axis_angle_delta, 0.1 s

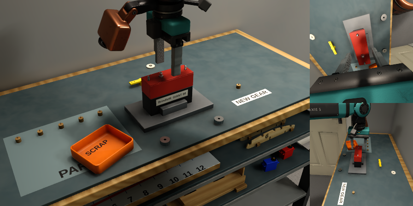R 636 411 142, 0 0 -100, -100 -5 0, 62. Camera 6 755 520, 74 -36 -56, -45 -89 -2

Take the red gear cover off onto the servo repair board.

position: -0.1 0.0 -2.3
